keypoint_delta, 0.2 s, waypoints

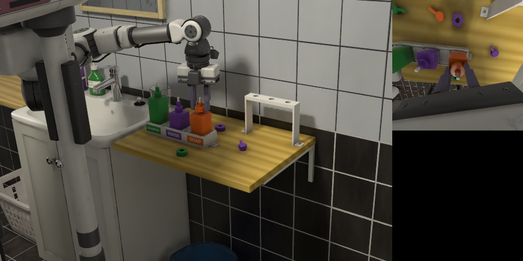R -16 528 1441, 0 100 0, 94 0 -34, 31. Base. Camera 1363, -2 39 92, 100 5 0

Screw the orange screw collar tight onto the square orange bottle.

R500501500533500496467500504 B500500500
